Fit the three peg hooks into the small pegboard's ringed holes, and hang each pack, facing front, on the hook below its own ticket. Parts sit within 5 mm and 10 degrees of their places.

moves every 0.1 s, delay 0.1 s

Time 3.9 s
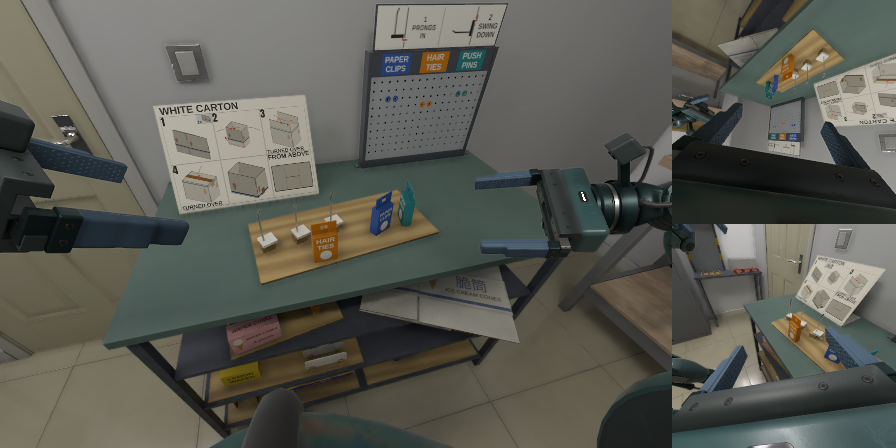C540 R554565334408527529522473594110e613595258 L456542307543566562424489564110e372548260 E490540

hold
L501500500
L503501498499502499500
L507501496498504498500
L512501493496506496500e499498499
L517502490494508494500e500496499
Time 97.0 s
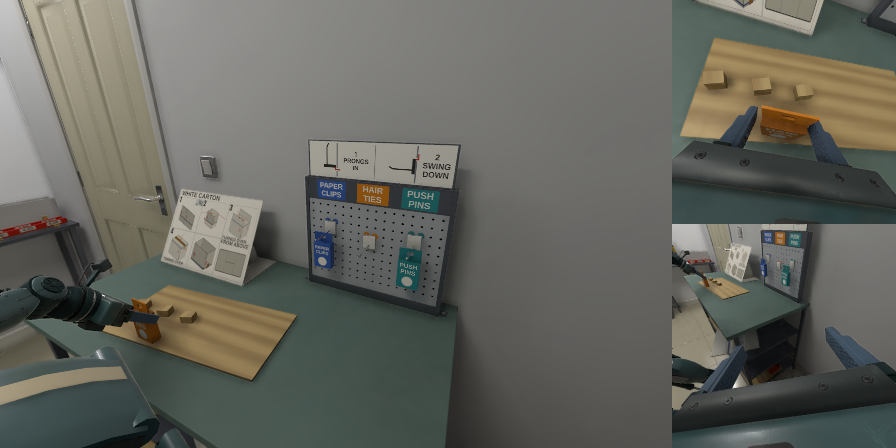C521 R613571256463527589585473544110e593601162 L381617393529572563591500458072e384558288 E539521

hold
hold
L500500500500501500497
L500500500500501500496
L500500500500500500500
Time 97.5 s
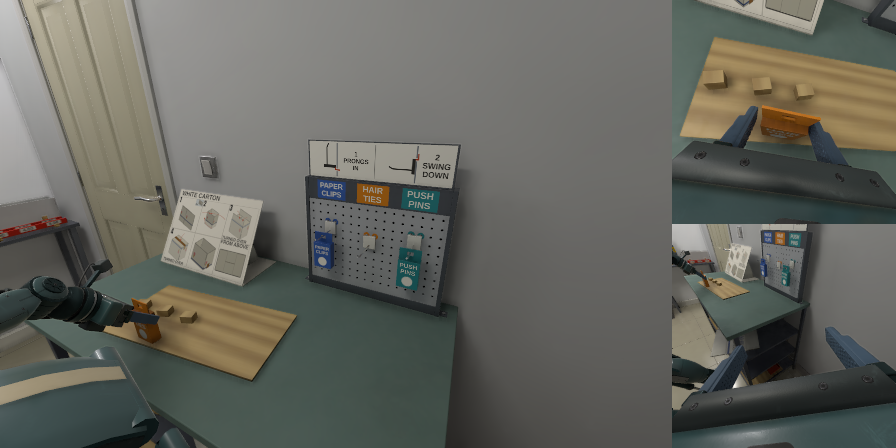C521 R613571256463527589585473544110e593601162 L381618393529572563591500458069e384559288 E539521

L501500500500500500497
hold
L500500500500500500497
hold
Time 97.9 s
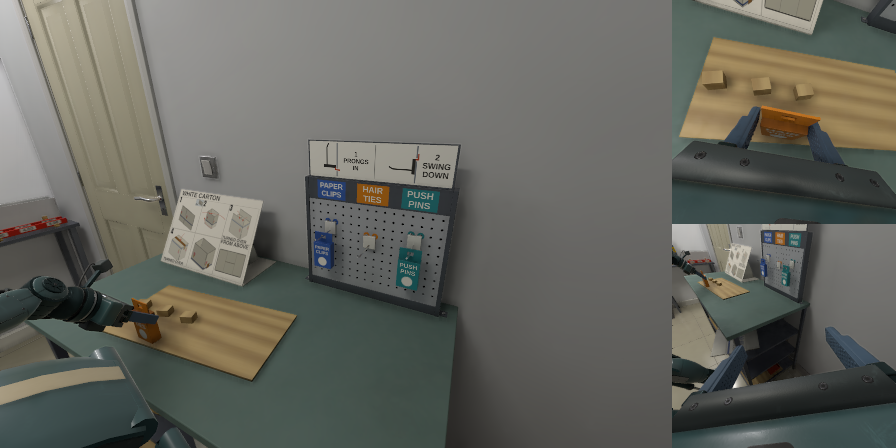C521 R613571256463527589585473544110e593601162 L381618393529572563591500458065e384559288 E539521

L500500500500500500497
hold
L500500500500500500497
hold
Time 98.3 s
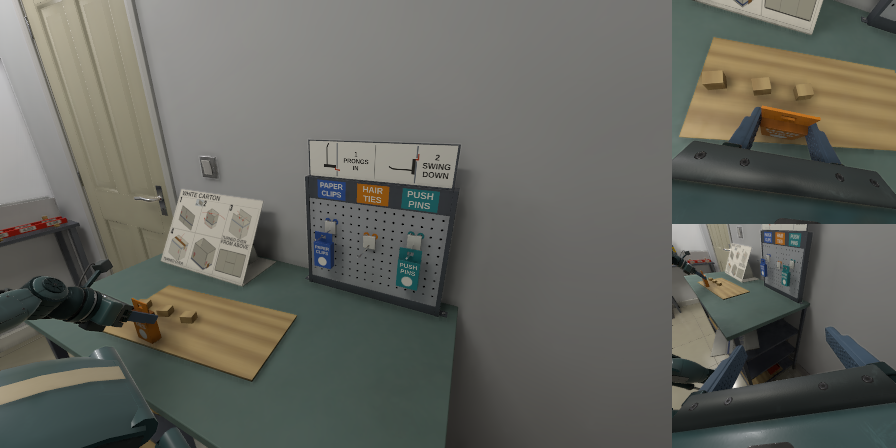C521 R613571256463527589585473544110e593601162 L381618393529572563591500458059e384559288 E539521

hold
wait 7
L500497500
L500486500
L501475499
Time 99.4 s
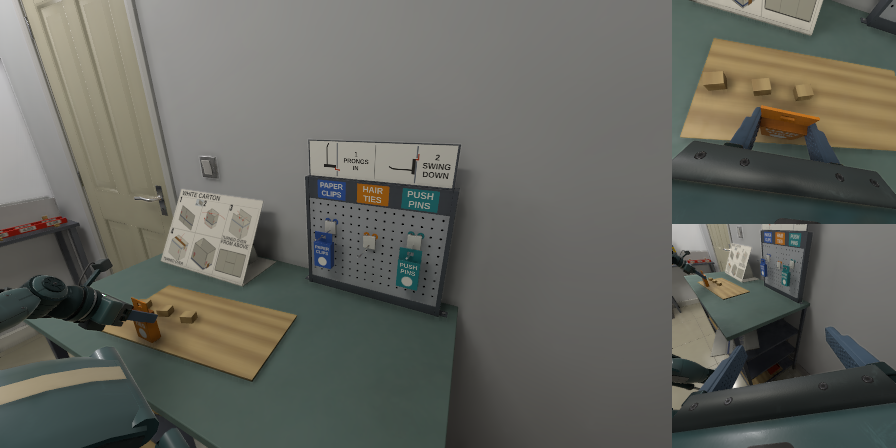C521 R613571256463527589585473544110e593601162 L381616393529572563591500458057e384558288 E539521

L510469499
L522470501
L537480503
L549491504
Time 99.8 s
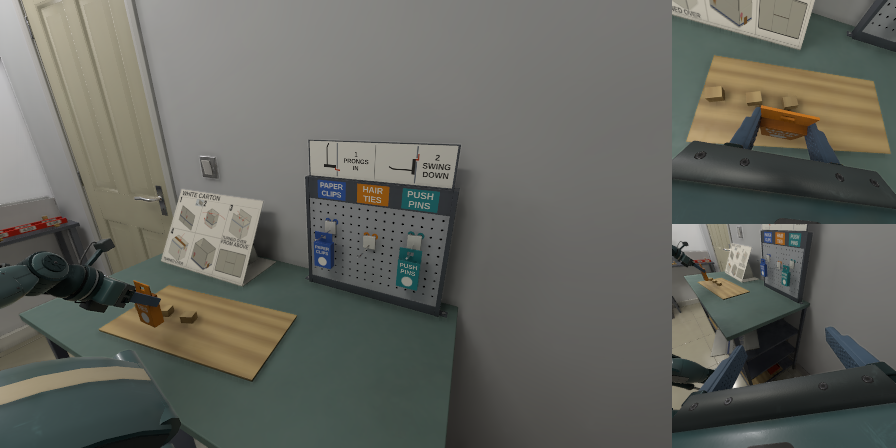C521 R613571256463527589585473544110e593601162 L387604393529572563591500458057e383552286 E539521

L554496504
L554497503
L554497503
L553496504500501500500
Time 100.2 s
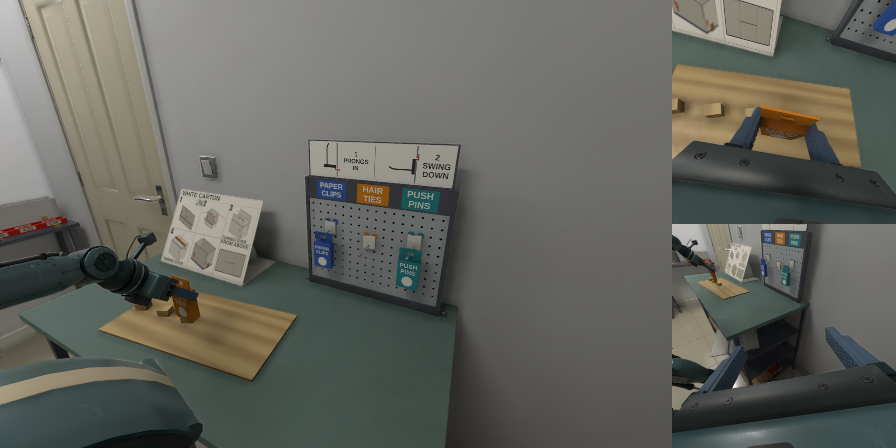C521 R613571256463527589585473544110e593601162 L411602395529572563591500458057e384544288 E539521

L553496504
L554497503
L555497503
L554496504
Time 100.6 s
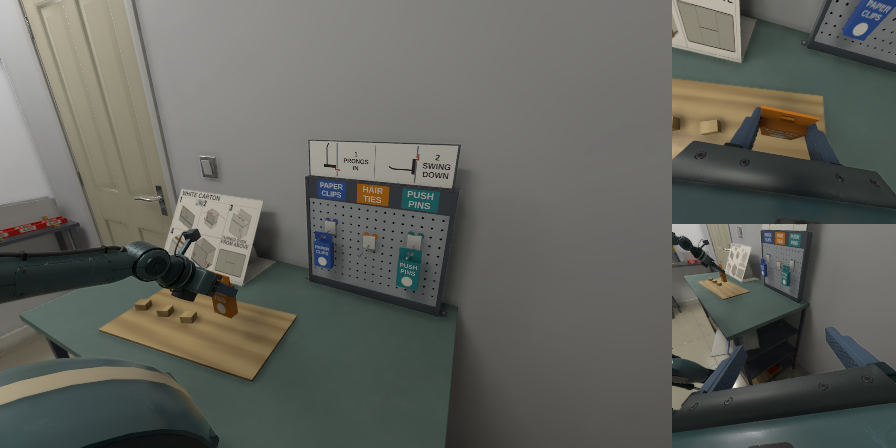C521 R613571256463527589585473544110e593601162 L435600396530572563590501457057e387538296 E539521

L553496504
L554496504
L553496504500500500500
L553496504
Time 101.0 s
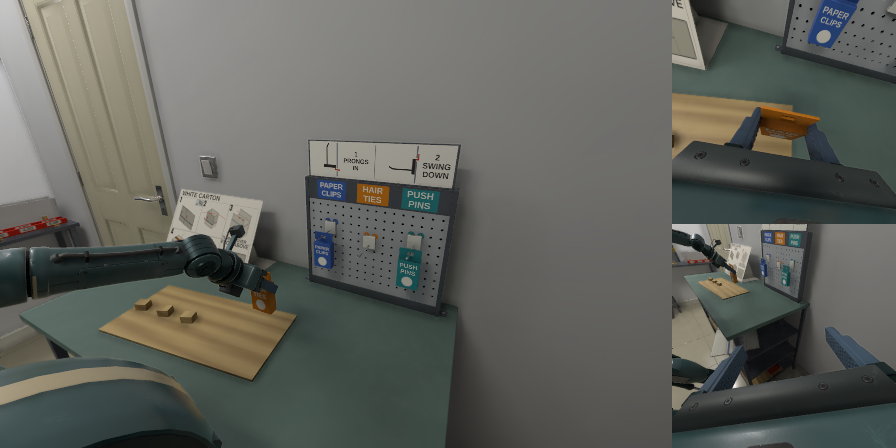C521 R613571256463527589585473544110e593601162 L458599398530572563590501457057e391541308 E539521

L553497503
L554497503
L554496504
L554495504
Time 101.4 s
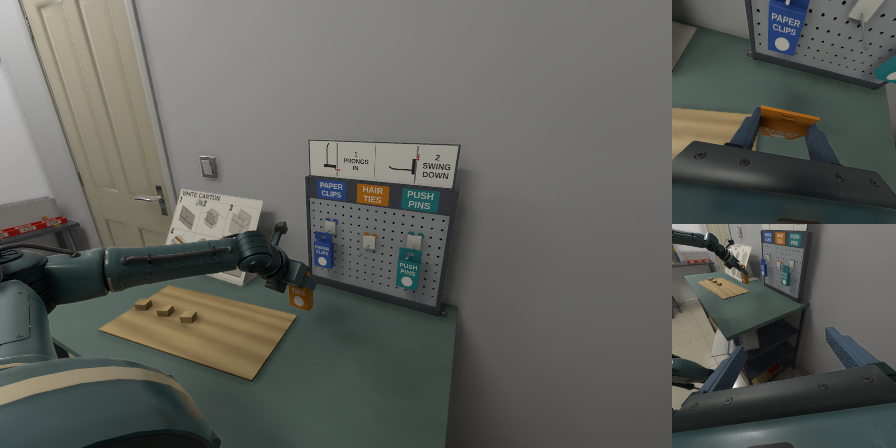C521 R613571256463527589585473544110e593601162 L482597400530572563590501457057e401549323 E539521

L553496504500501500500
L551497505e541512529
L540498512
L530500519
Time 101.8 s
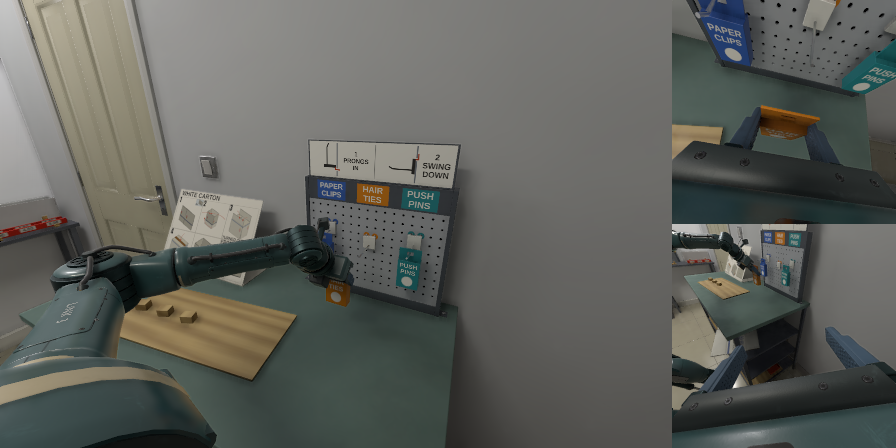C521 R613571256463528589585473544110e593601162 L504596402530572562590501456057e417557336 E539521

L519502520
L512501518
L506500512
L502500506
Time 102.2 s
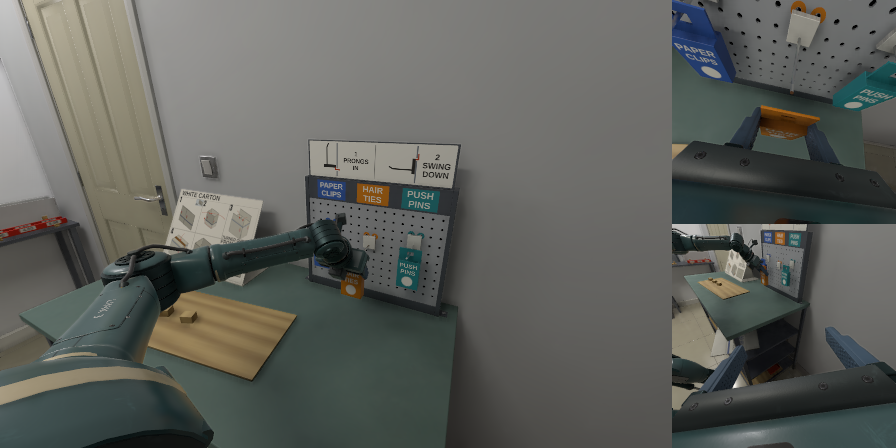C521 R613571256463527589585473544110e593601162 L512597410530572563590501456057e428559342 E539521

L500500502
hold
hold
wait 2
L502501504500499500500
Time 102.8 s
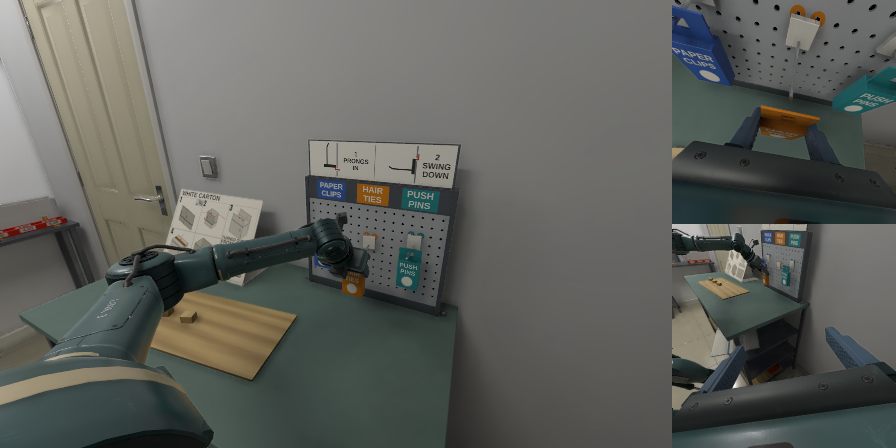C521 R613571256463527589585473544110e593601162 L512597411530572563590501456057e429560343 E539521

L504501508
L505500510500499499500
L505500510
L504500508
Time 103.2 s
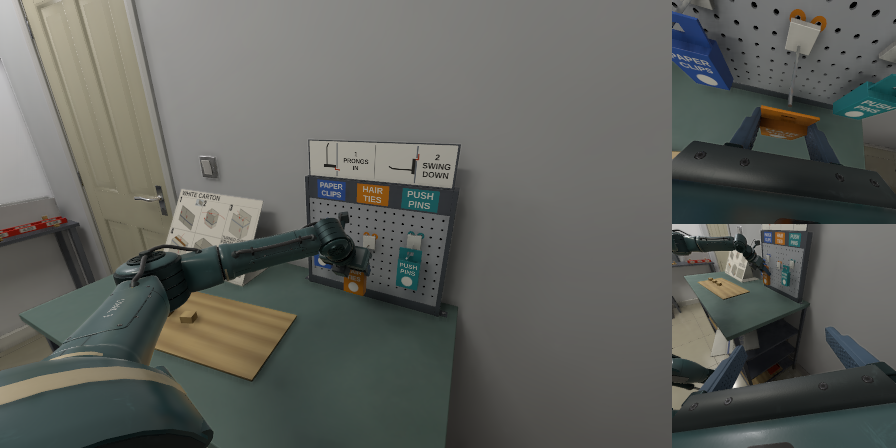C521 R613571256463527589585473544110e593601162 L514597414530572563590500457057e432560344 E539521

L504501508
L504502508
L504504509
L505503510
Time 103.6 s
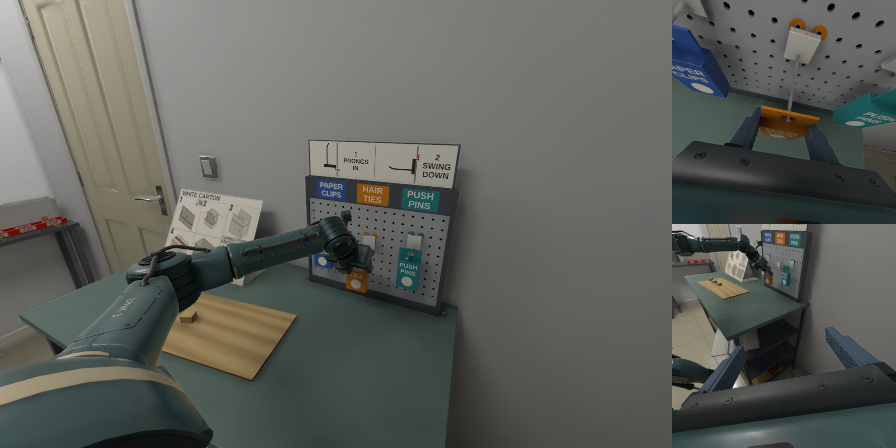C521 R613571256463527589585473544110e593601162 L516597418530572563590500457057e435561345 E539521

L506502511
L507501513
L507501514
L506500512
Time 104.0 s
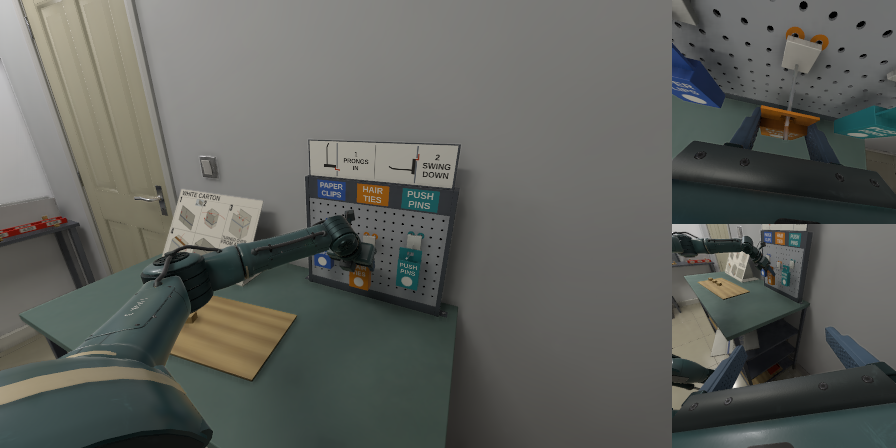C521 R613571256463527589585473544110e593601162 L518599423530572563590500457057e440562346 E539521

L504500508
L502501505
L502502503
hold
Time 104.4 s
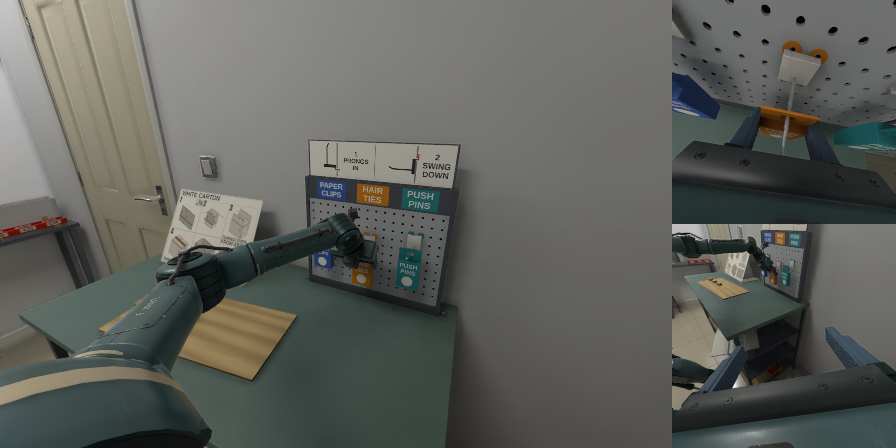C521 R613571256463527589585473544110e593601162 L520599427530572563590500457057e444562347 E539521

hold
hold
L499500500500500500519
hold
hold
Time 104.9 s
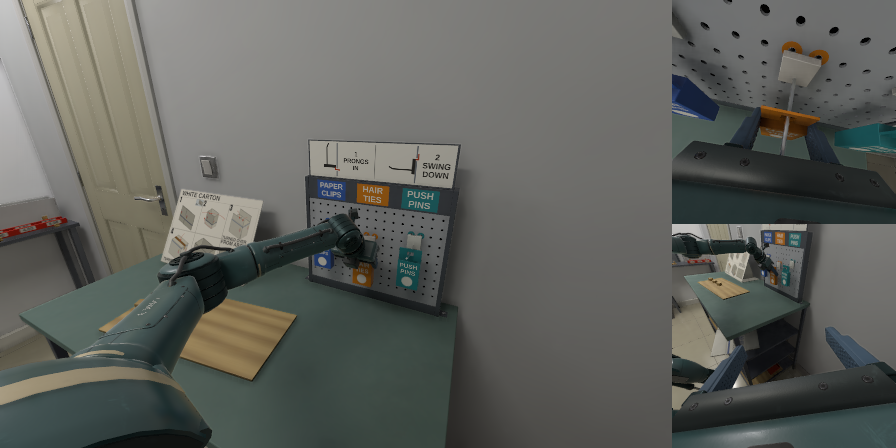C521 R613571256463527589585473544110e593601162 L520599427530572563590500457061e444562347 E539521

hold
hold
hold
L497496494
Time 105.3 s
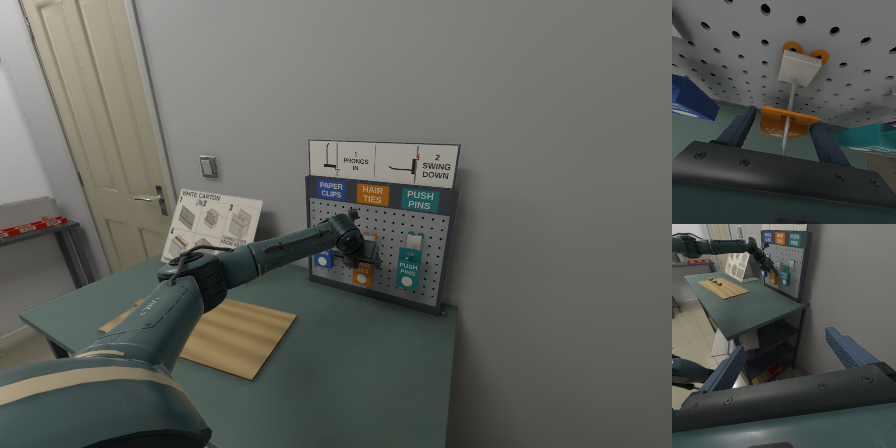C521 R613571256463527589585473544110e593601162 L520599427530572563590500457076e444562347 E539521

L493488484
L488480475e475489495
L484474468
L482473463
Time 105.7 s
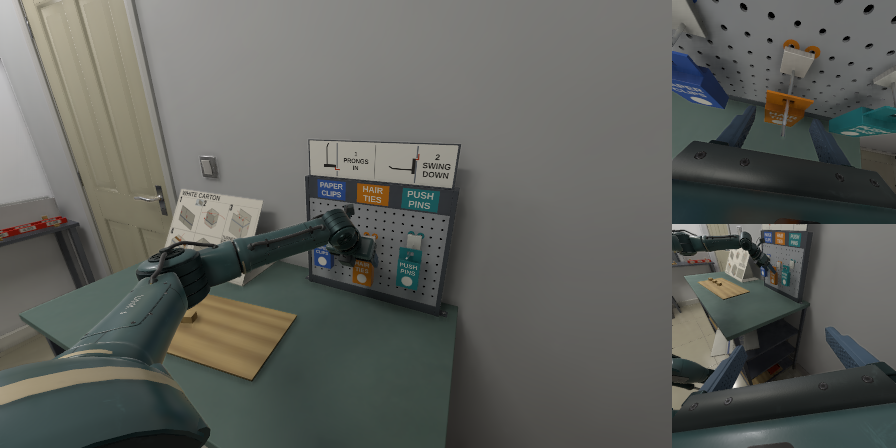C521 R613571256462527589585473544110e593601162 L516593419530571563590500457076e438560346 E539521

L482473462
L484479466
L487487473
L491493482
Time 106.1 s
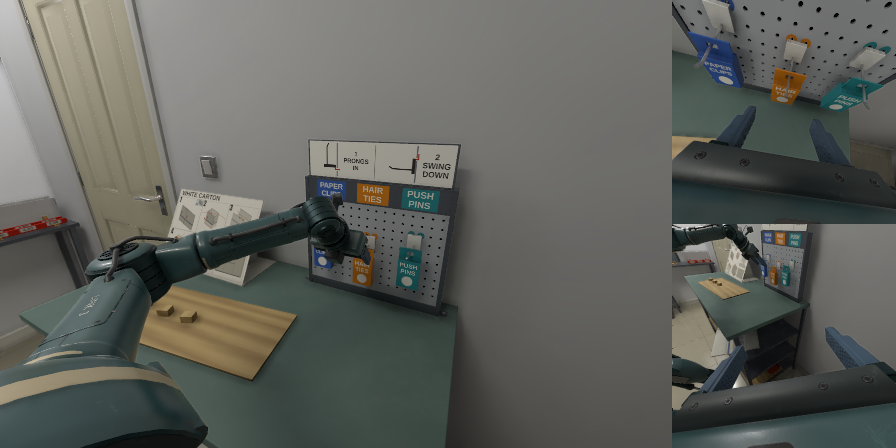C521 R613571256462527589585473544110e593601162 L509583404530571563590500457076e425556341 E539521

L495497491
L499499496
L500499499
hold
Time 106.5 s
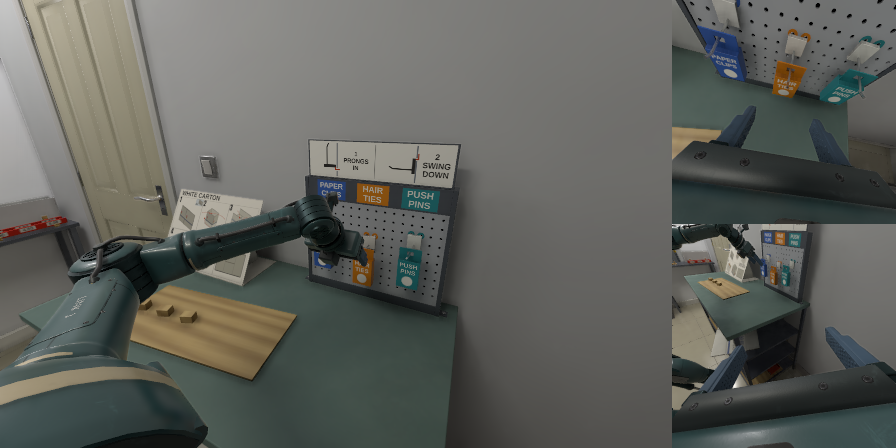C521 R613571256463527589585473544110e593601162 L507581400530572563590500457076e422555339 E539521

L500500500
hold
hold
hold
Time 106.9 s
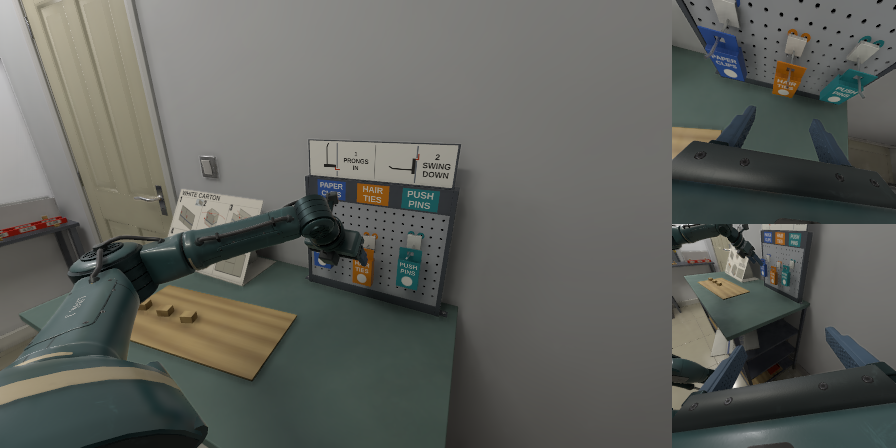C521 R613571256463527589585473544110e593601162 L507581400530572563590500457076e422555339 E539521

hold
hold
hold
hold
